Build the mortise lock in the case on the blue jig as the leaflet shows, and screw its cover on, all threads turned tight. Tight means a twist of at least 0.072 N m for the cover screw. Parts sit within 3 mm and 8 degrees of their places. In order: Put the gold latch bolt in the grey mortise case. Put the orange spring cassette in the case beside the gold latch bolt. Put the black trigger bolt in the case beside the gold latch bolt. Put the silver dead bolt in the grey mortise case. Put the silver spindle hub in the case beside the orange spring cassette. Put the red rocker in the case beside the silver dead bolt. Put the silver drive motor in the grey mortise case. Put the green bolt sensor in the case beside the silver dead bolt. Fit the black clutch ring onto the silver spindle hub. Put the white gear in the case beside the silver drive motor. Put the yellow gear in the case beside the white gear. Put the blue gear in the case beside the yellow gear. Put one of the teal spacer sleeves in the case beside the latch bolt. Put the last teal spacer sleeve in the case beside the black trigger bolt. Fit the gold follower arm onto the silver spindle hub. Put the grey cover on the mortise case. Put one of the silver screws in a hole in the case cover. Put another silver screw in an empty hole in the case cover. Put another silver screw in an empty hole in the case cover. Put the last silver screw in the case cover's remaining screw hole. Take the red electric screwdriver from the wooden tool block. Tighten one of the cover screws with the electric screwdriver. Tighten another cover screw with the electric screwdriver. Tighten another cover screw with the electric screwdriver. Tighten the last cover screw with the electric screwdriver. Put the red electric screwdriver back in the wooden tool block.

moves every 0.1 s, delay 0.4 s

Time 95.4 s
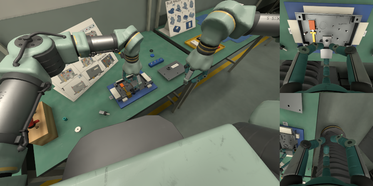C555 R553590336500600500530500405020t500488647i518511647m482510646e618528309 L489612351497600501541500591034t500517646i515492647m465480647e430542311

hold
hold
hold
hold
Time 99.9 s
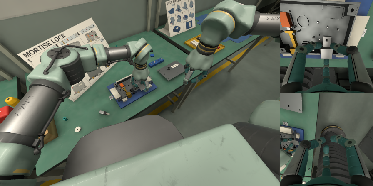C555 R552590336500600500530500405020t500488647i518511647m482510646e617528309 L497623354499600502540499592042t500521647i520489647m462478647e441552313

hold
L499496498
L499493498
L499488499
L499483499
L499481499
L499481498
L499486498
hold
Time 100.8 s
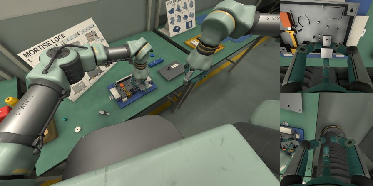C555 R552590336500600500530500405020t500488647i518511647m482510646e617528309 L497622354499600502540499592041t500521647i519489647m463478646e440551313

hold
L500497499
hold
L500498499
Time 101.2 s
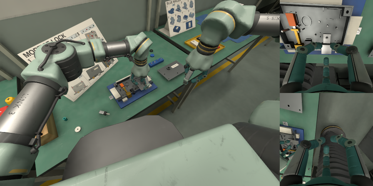C555 R552590336500600500530500405020t500488647i518511647m482510646e617528309 L497617354499600502540499592041t500521647i519489647m463478646e440547313

hold
hold
hold
hold
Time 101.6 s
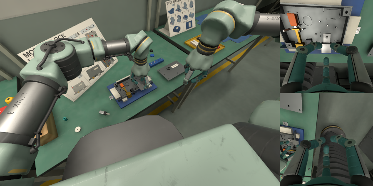C555 R552590336500600500530500405020t500488647i518511647m482510646e617528309 L497616354499600502540499592041t500521647i519489647m463478646e440547313

L497494497
L492487494
L477478484500499500500e472489498
L461470474500497500500e451483494
L445466463500493500500e433482489
L436465455500488500500e425480483
L432466450500485500500
L432467447499483500500
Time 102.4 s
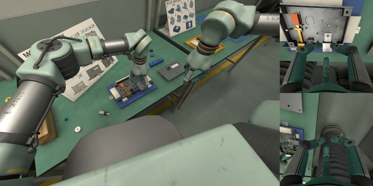C555 R552590336500600500530500405020t500488647i518511647m482510646e617528309 L496614353499600502540499592041t500521647i519489647m463478646e438545312

L432467444499482500500
L433467443499482500500
L434468441499482500500
L435469440499482500500
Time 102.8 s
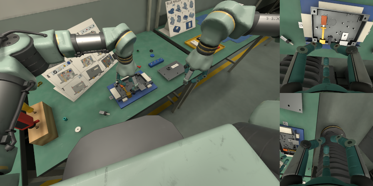C555 R552590336500600500530500405020t500488647i518511647m482510646e618528309 L479605341499600502531498595041t500521647i518489647m463478646e417540308

L435469439499482500500
L436469438499481500500
L436469438499481500500
L437469438498481500500
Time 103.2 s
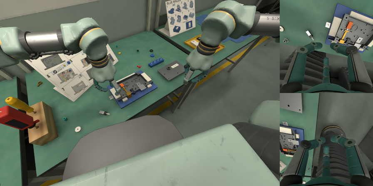C555 R553590336500600500530500405020t500488647i518511647m482510646e618528309 L460595325500600502513498599041t500521647i518489647m463478646e395534297

L437470438498482500500
L437470438498482500500
L437470438499482500500
L436470438499482500500
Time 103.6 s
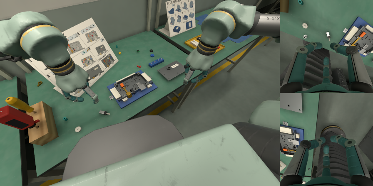C555 R553590336500600500530500405020t500488647i518511647m482510646e618528309 L441586308500600502495498600041t500521647i518489647m463478646e376530280

L435473439499482500500
L433477441499482500500
L429488447499482500500
L426501455499482500500
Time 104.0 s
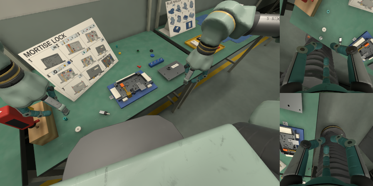C555 R553590336500600500530500405020t500488647i518511647m482510646e618528309 L423578290500600501477499597041t500521647i518489647m463478646e362527256

L428522471499482500500
L433539486499482500500
L443549498499486500500
L453549504
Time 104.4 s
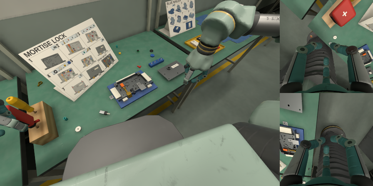C555 R553590336500600500530500405020t500488647i518511647m482510646e618528310 L400571272499600501457499590041t500521647i518489647m463478646e354533219

L468539505
L481526503500498501500
L491514501
hold
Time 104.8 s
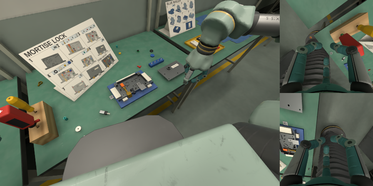C555 R553590336500600500530500405020t500488647i518511647m482510646e618528310 L381581267501600500442500582041t500521647i518489647m463478646e355543204

hold
hold
hold
hold
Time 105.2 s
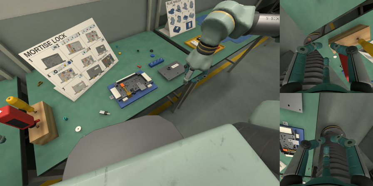C555 R553590336500600500530500405020t500488647i518511647m482510646e618528310 L375589268500600500440501580041t500521647i518489647m463478646e355545202

hold
L501499500
L502499500
hold
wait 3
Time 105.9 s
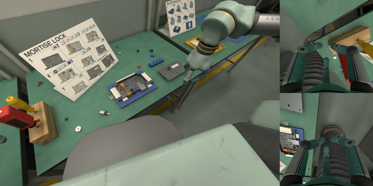C555 R553590336500600500530500405020t500488647i518511647m482510646e618528310 L375590268500600500440500580041t500521647i518489647m463478646e355545202

B500499502
B499494509
B498487520
B497479532
B496473543
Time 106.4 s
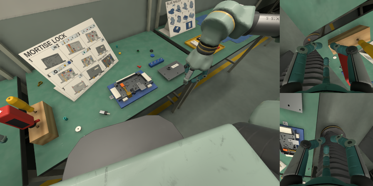C555 R553590336500600500530500405020t500488647i518511647m482510646e618528310 L375590268500600500440500580041t500521647i518489647m463478646e355545202

B495466553
B495460562
B495455570
B495452576
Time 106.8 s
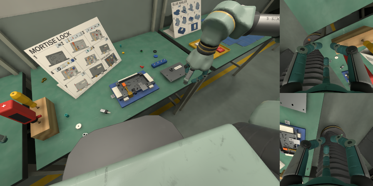C555 R553590336500600500530500405020t500488647i518511647m482510646e619528308 L375590268500600500440500580041t500521647i518489647m463478646e354545205

B495449581
B495446585
B495444587
B495444587
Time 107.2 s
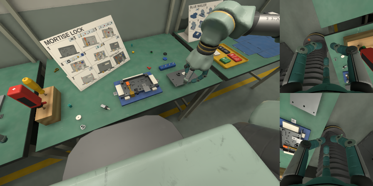C555 R553590336500600500530500405020t500488647i518511647m482510646e618528307 L375590269500600500440500580041t500521647i518489647m463478646e352545207

B495445586
B495446584
B494449580
B495453574
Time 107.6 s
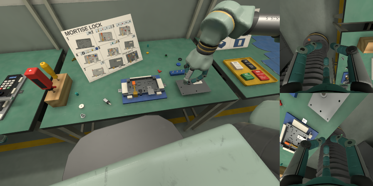C555 R553590336500600500530500405020t500488647i518511647m482510646e618528310 L375590269500600500440500580041t500521647i518489647m463478646e355545203

B495458567
B496462558
B496468549
B497475539
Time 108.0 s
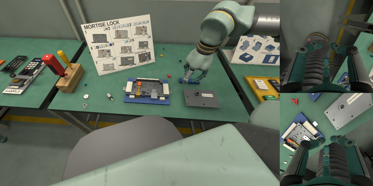C555 R553590336500600500530500405020t500488647i518511647m482510646e617528310 L375590269500600500440500580041t500521647i518489647m463478646e354545203

B497483529
B498490517
hold
hold
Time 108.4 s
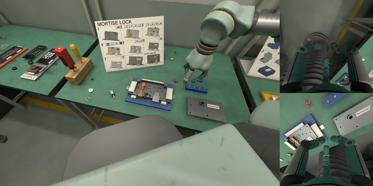C555 R553590336500600500530500405020t500488647i518511647m482510646e617528310 L375590268500600500440500580041t500521647i518489647m463478646e354545202

hold
hold
hold
R495500499t500493500i498498500m502499501
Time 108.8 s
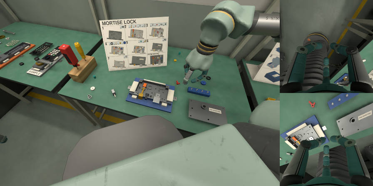C555 R553590336500600500530500405020t500488647i518511647m482510646e618528310 L375590268500600500440500580041t500521647i518489647m463478646e355545202

R486502499i499499500
R465505500500496500500t500494500m501499500
R444509500500492500500
R426512501500487500500
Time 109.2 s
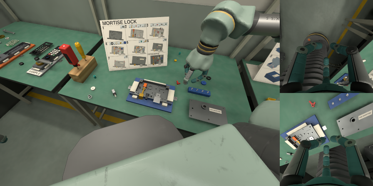C555 R553590336500600500530500405020t500487647i517511647m482510647e618528310 L375590268500600500440500580041t500521647i518489647m463478646e355545202

R415514500500484500500
R410515500500482501500e413492556
R408516499500481501500e409495550
R408516499500480501500
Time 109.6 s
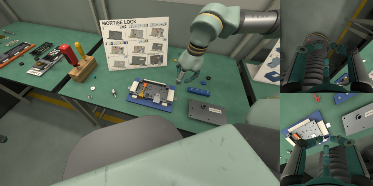C555 R540592337501600500535500406022t500481647i517510647m483509647e607525320 L375590268500600500440500580041t500521647i518489647m463478646e355545203

R408516499500480501500
R408515499500480501500
R408515500500480501500
R408515500500480501500
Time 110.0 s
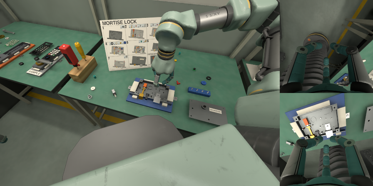C555 R517596337501600500550500413023t500481647i517510647m483509647e589523332 L375590268500600500440500580041t500521647i518489647m463478646e355545202

R408515500500480501500
R408515500500480501500
R408515500500480501500
R408515500500480501500
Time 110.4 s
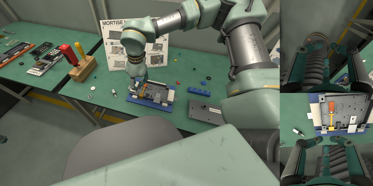C555 R490601337501600500567499425023t500481647i517510647m483509647e560524342 L375590268500600500440500580041t500521647i518489647m463478646e355545202

R409516500501480501500
R410517500501480502500
R414520500501481502500
R427526500501486501500
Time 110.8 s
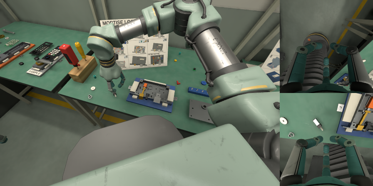C555 R462606337501600499580499441023t500481647i517510647m483509647e533528342 L375590268500600500440500580041t500521647i518489647m463478646e356545202

R444532500501491501500
R466529500
R484522500
R496512501
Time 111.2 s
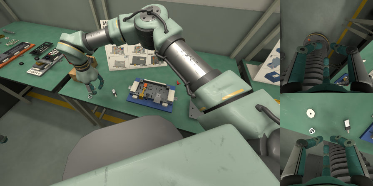C555 R433613337501600499591499460023t500481647i517510647m483509647e501537332 L376590268500600500440500580041t500521647i518489647m463478646e356545202

hold
hold
hold
R501499499
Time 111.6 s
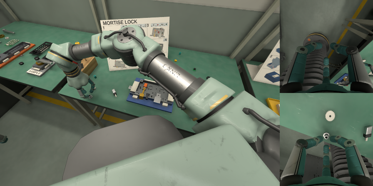C555 R424620337501600500593499463023t500481647i517510647m483509647e492544326 L376590268500600500440500580041t500521647i518489647m463478646e356545203

hold
hold
hold
hold
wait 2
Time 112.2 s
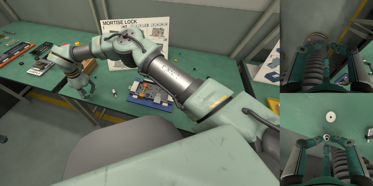C555 R424622337500600500593500463023t500481647i517510647m483509647e492545326 L376590268500600500440500580041t500521647i518489647m463478646e356545202

hold
hold
R502498499
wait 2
R502502498
R503505498
R503511497
R503513498
R502512498
R501509499
R501505499
hold
